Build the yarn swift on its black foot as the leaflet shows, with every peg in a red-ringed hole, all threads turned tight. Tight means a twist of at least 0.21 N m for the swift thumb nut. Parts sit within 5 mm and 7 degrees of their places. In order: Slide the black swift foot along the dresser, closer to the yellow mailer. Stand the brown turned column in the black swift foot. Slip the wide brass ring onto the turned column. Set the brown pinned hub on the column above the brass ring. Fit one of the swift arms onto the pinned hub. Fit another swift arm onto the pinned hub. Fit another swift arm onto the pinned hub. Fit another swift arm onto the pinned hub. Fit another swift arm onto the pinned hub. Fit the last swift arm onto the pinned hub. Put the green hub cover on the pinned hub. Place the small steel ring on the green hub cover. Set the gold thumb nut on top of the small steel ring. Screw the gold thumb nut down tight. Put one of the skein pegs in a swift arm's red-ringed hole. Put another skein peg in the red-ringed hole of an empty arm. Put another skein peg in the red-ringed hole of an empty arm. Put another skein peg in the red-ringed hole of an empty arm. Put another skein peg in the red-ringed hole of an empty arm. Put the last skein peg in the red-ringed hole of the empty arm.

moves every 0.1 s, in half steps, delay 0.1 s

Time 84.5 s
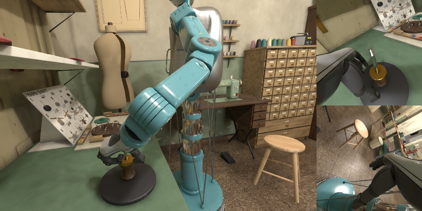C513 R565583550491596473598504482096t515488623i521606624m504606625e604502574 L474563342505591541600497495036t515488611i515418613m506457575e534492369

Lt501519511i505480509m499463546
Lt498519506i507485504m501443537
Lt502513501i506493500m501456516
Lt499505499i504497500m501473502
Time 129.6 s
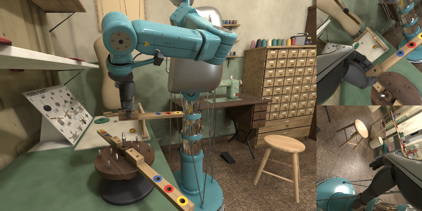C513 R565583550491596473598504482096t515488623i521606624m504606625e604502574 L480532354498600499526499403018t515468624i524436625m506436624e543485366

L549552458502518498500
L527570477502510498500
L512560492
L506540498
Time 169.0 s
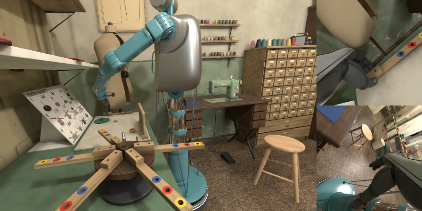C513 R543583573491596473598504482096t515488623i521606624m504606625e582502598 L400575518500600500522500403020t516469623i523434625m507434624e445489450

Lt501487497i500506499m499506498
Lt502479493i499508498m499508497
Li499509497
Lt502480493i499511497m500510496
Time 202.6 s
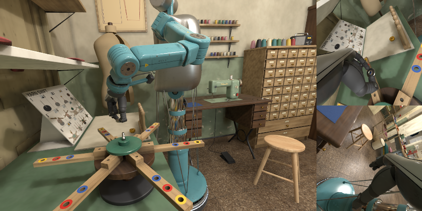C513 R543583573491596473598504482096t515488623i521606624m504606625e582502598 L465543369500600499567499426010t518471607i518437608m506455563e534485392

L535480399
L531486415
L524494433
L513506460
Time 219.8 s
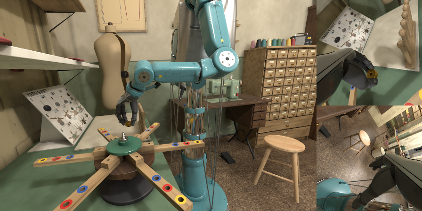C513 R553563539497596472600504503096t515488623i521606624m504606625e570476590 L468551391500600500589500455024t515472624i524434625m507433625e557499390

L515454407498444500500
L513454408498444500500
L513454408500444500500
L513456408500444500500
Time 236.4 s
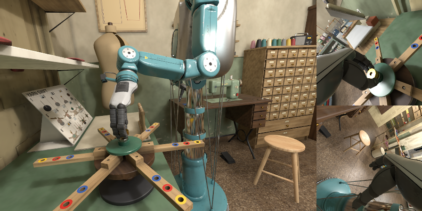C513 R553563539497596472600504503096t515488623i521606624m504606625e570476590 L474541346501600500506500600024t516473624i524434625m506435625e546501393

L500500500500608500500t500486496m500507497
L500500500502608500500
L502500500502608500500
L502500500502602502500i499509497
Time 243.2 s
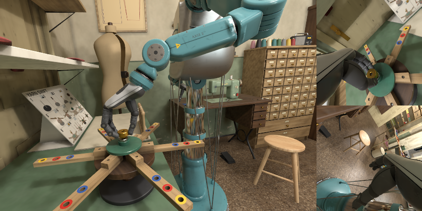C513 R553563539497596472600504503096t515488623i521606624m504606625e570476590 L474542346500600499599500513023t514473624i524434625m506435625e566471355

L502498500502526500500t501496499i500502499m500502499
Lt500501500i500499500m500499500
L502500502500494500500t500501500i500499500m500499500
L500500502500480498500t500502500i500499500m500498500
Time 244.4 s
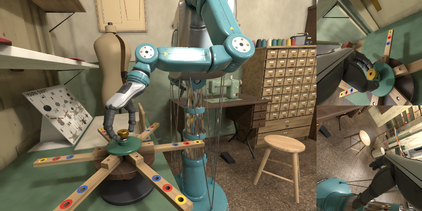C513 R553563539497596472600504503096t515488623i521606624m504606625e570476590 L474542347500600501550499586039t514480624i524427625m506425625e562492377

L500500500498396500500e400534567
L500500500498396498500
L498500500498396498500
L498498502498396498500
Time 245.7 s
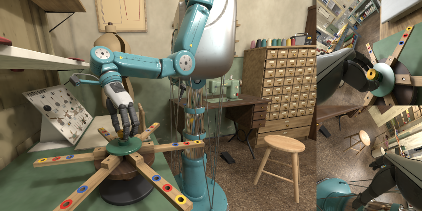C513 R553563539497596472600504503096t515488623i521606624m504606625e570476590 L474542347500600500429500570039t515480624i524427625m506426625e521498398

L500500500500512500500m500505500e514504492
L500498500500524500500t500497500i500505500m500505500
L500500498500552500500t500497500i500505500m500505500
L500500500500580500500i500505500m500505500
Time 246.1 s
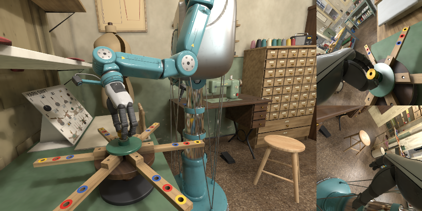C513 R553563539497596472600504503096t515488623i521606624m504606625e570476590 L474542346500600499439501579029t515476624i524432625m506432625e527499396

L500500502500594500500t500497501i500499500m501500500
L502500500500598500500t500498500i500501500m500502499e607498457
L502500500502598500500t500492498i499505499m500504498
L502500500502598500500t500486496i499508498m500508497
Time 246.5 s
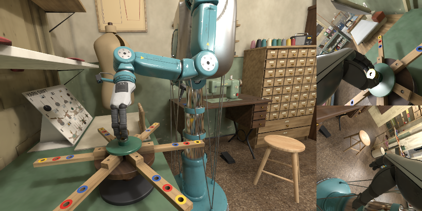C513 R553564539497596472600504503096t515488623i521606624m504606625e570476590 L474542346500600499494501600027t516475625i524433626m506433626e543500391

L500500500502596500500t500486496i499509497e590456427
L500500500502596502500t500486496i499510497m500508497
L500500500502598502500
L500498500502598500500
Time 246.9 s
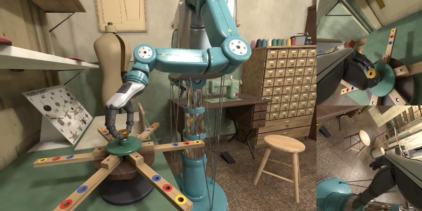C513 R553563539497596472600504503096t515488623i521606624m504606625e570476590 L474542346501600499561500579023t515473624i524434625m506435625e562492376

L500498500502598500500m500508498
L500500502502594500500
L502498500502572500500e469386411
L502498500502548500500t502489497i499507498m500506498
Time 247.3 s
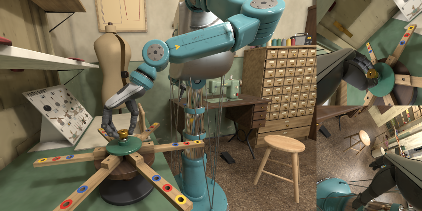C513 R553563539497596472600504503096t515488623i521606624m504606625e570476590 L474542346500600499598500520023t514473624i524435625m507435625e566471355

L502500500502526500500t501496499i500502499m500502499
L502500500502510500500t501500500i500499500m500499500
L502500500502496500500t500501500i500498500
L502500500500480498500t500502500i500498500m500498500
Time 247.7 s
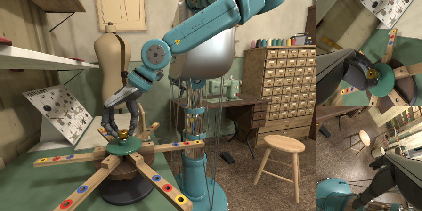C513 R553563539497596472600504503096t515488623i521606624m504606625e570476590 L474542346500600500600500496025t514474624i525434625m507434625e561459347

L500500502500454498500t500502500i500498500m500498500
L500500500500428500500t500506500i500494500m500493500
L500500496500412500500t501505500m500493499
L498500494498402500500i499496500
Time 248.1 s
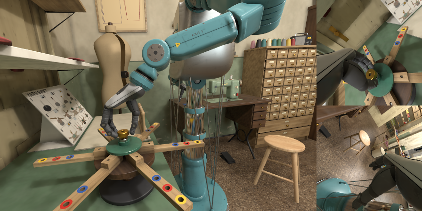C513 R553563539497596472600504503096t515488623i521606624m504606625e570476590 L475542347500600500595500532034t514478624i525429625m507428626e568477361

L498500496498398500500m500499500
L498498498498396500500
L498498498498396500500
L498500498498396500500
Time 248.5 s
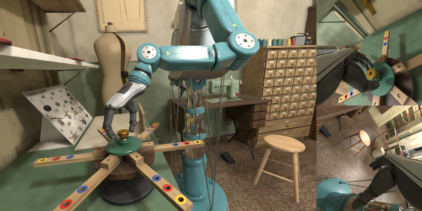C513 R553563539497596472600504503096t515488623i521606624m504606625e570476590 L474542347500600500558499581039t515480624i524426625m507425625e562492377

L498500498498396500500e400534567
L500500500498396500500
L500500500498396498500
L500500500500396498500
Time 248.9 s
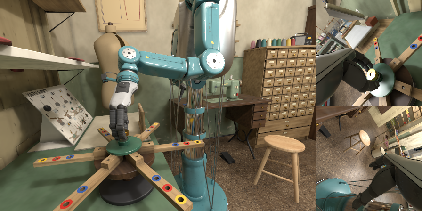C513 R553563539497596472600504503096t515488623i521606624m504606625e570476590 L474542346499600500479500598039t515480624i524426625m507426625e537501394

L498498502500412498500e405484519
L498498502498436498500
L500498500498462498500
L500500502500484500500
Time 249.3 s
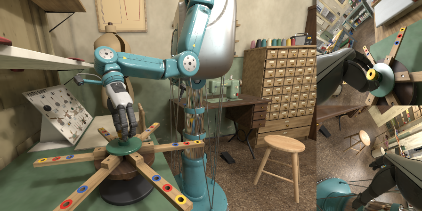C513 R553564539497596472600504503096t515488623i521606624m504606625e570476590 L474542346500600500434500575039t515480624i524426625m507426625e523498397

hold
L500500500
hold
Lt500497500i500503500m500503500
L500500500500502500500t500496500i500505500m500505500
L500500500500506500500i500505500m500505500
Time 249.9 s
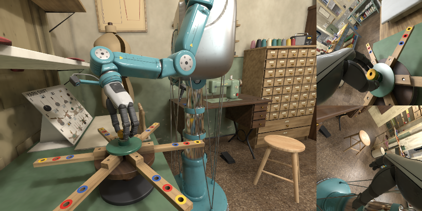C513 R553563539497596472600504503096t515488623i521606624m504606625e570476590 L474542346500600500429500570036t515479624i524428625m507427625e521498397

L500500500500512500500t500497500i500505500m500505500
L500500500500526500500t500497500i500505500m500505500
L502500500500556500500i500505500m500505500
L500500500500582500500t500497501i500499500m500499500
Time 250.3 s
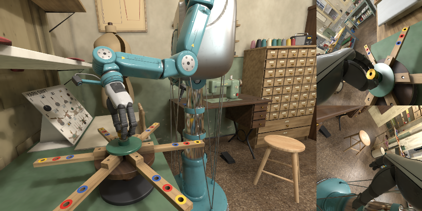C513 R553563539497596472600504503096t515488623i521606624m504606625e570476590 L474542346500600500440500580027t515475624i524433626m506433626e528499396

L500500500500594500500t500498500i500502499m500502499e601506467
L500500500500598500500t501492498i499505498m500504498
L500502500500598500500t501487496i499509498m500508497
L500500500502598500500t501486496m500508497e596472437
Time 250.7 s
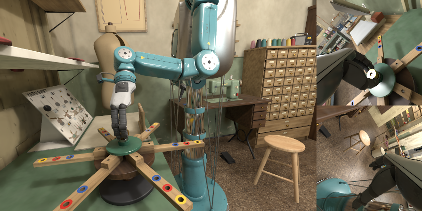C513 R553563539497596472600504503096t515488623i521606624m504606625e570476590 L474542346501600499496501600026t516474624i524433625m506434625e544500390

L502500502502596500500t500486496i499508498
L502500500502596500500i499508498
L502500500502598500500e563424410
L502500500502598500500
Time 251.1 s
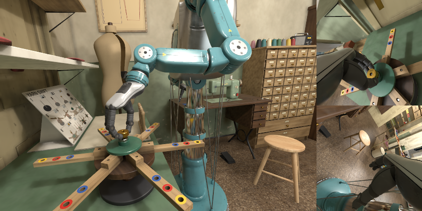C513 R553563539497596472600504503096t515488623i521606624m504606625e570476590 L474542346501600499562500578024t516473624i524434625m507434625e562492376

L502500502502596500500
L502500502504592500500
L502500500504572500500
L502498498502546500500t501491498i499505499m500507498e462414441
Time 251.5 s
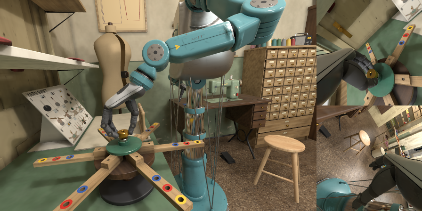C513 R553563539497596472600504503096t515488623i521606624m504606625e570476590 L474542347500600499598500518023t515472624i524435625m506433625e566470355

L502498498500524500500t500497500i500501500m500502500
L502500498t500501500i500499500m500499500
L502500498502494500500t500501500i500498500m500499500
L502500500502478498500t500502500i500498500m500498500
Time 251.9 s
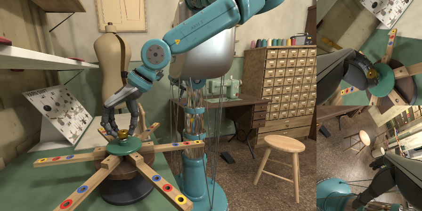C513 R553564539497596472600504503096t515488623i521606624m504606625e570476590 L474542347500600500600500496026t515474624i524433626m506432625e561459347

L500502500500452498500t500502500i500498500m500498500
L500502498498428500500t500505500i500494500m500495500
L500500498498412500500m500495499
L498498498498404500500i499496500m500497500
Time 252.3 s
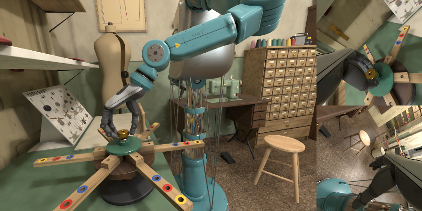C513 R553563539497596472600504503096t515488623i521606624m504606625e570476590 L475542347501600500596499527032t515476624i525430626m506429626e567472356

L498498498498400500500t500502500m500499500
L498498498498398500500
L498498500498398500500
L498500502498398500500
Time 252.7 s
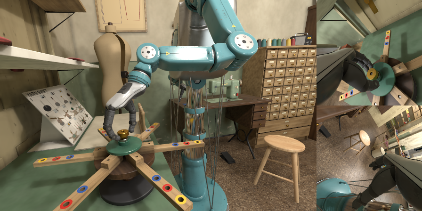C513 R553563539497596472600504503096t515488623i521606624m504606625e570476590 L475542346500600501555499583039t515479624i524426626m506426625e561493377

L498500502498400500500e402532563
L498500500498400498500
L498500498498400498500
L498500500500400498500
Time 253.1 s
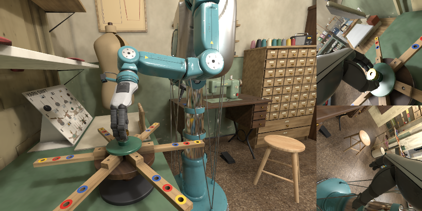C513 R553563539497596472600504503096t515488623i521606624m504606625e570476590 L474542346500600500485500599039t515480624i524426626m506426625e542500392

L498500502500416498500
L498500502500440498500
L498500500498468498500
L500498500500488500500
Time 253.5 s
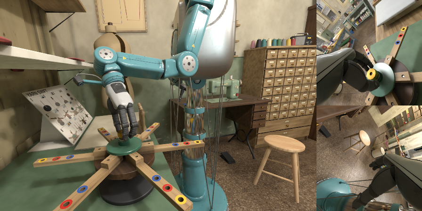C513 R553563539497596472600504503096t515488623i521606624m504606625e570476590 L474542347500600500430500571039t515480624i524426626m506426625e521498398

hold
L500500500500500500500
hold
Lt500497501i500505500m500504500
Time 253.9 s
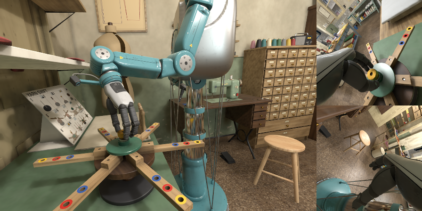C513 R553564539497596472600504503096t515488623i521606624m504606625e570476590 L474542347500600500428500570039t515480624i524426626m506426625e521498398

L500500500500502500500t500496501i500506500m500505500e506500492
L500502500500506500500t500495500i500506500m500505500
L500502498500514500500t500494500i500506500m500505500
L500500500500530500500t500494500i500501500m500505500
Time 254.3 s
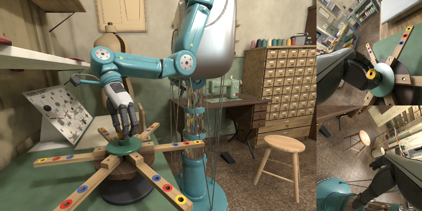C513 R553563539497596472600504503096t515488623i521606624m504606625e570476590 L474542347500600500430500571031t515476625i524431626m506430625e522498397

L500500500500558500500m500505500
L500500500500584500500t500496499i500504499m500502499
L502500500500596500500t500491497i499507498m500504498
L502500500500598500500t500485495i499509498m500507497e607494455
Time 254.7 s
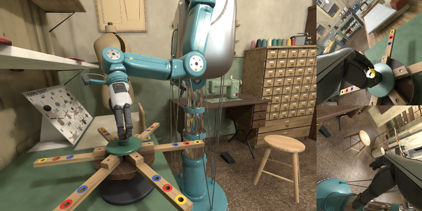C513 R553564539497596472600504503096t515488623i521606624m504606625e570476590 L474542346500600500462501593025t516473625i524433626m506433626e533500395

L502500500500598500500t499484495
L502500500502598500500t499484495i499508498m500507497
L502500500502598500500
L502500498502598500500t499485496e577438413
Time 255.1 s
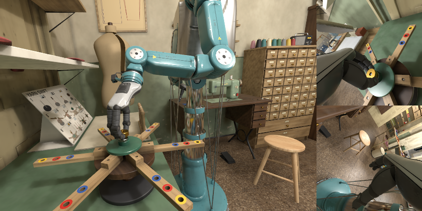C513 R553564539497596472600504503096t515488623i521606624m504606625e570476590 L474542347501600499541500591023t516472624i524435625m507434625e559495380

L502498498502598500500
L502498498502598500500
L502500498502598500500
L502500498502590500500
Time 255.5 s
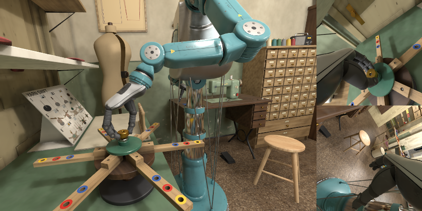C513 R553563539497596472600504503096t515488623i521606624m504606625e570476590 L474542347501600499591500542023t516472624i524435625m507433625e567476360

L502498498502570500500
L502498496502546500500t500490498i499505499m500505499e462414443
L500498496502524500500t500498500i500501500m500501500
L500500496500506500500t500501500i500499500m500499500
